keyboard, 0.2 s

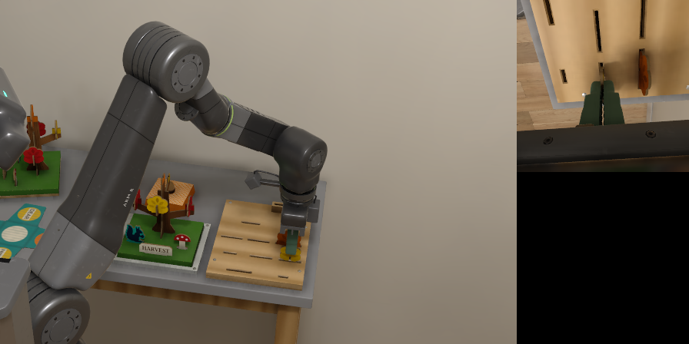R 130 1065 1286, 0 100 0, 13 0 99, 2. Base. Camera 1102, 3 57 82, 100 -6 0

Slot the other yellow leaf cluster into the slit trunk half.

> a2 r24 x2
